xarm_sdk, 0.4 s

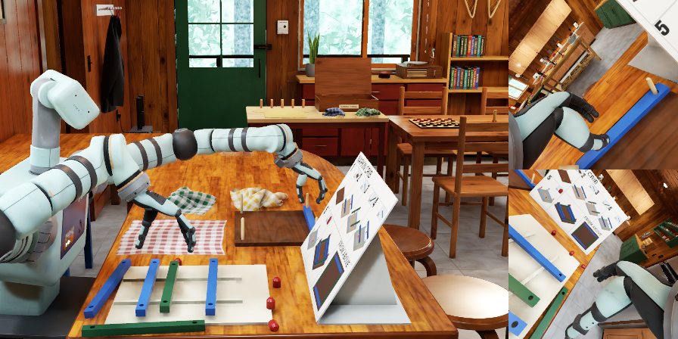R 384 -266 1180, -1 -2 -100, 100 -1 -1, 81, tips 13 -10 103, 18 89 104, 3 90 105. L 699 339 1090, -1 0 -100, -100 -7 1, 32, tips 13 -17 104, 18 -62 106, 4 -62 105. Base. Camera 591 -1437 1626, -3 97 -24, 100 3 0
right.set_servo_cartesian([384.0, -266.3, 1180.2, -179.2, 1.0, 89.6])
right.set_gripper_position(850)
right.move_thumb(12.6, -10.3, 103.3)
right.move_index(17.8, 89.0, 104.3)
right.move_middle(3.4, 89.6, 105.3)
left.set_servo_cartesian([699.1, 338.8, 1090.4, 179.7, 0.1, -86.0])
left.set_gripper_position(340)
left.move_thumb(12.9, -17.2, 104.3)
left.move_index(17.7, -61.9, 105.6)
left.move_middle(3.7, -62.1, 105.5)
base.move(0.0, 0.0, 0.0)

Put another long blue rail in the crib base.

right.set_servo_cartesian([383.8, -266.0, 1180.0, -179.2, 1.0, 89.7])
left.set_servo_cartesian([650.3, 288.3, 1112.7, 179.9, 0.3, -86.5])
left.set_gripper_position(337)
left.move_thumb(12.3, -16.7, 104.4)
left.move_index(17.7, -61.8, 105.7)
left.move_middle(3.9, -62.1, 105.5)
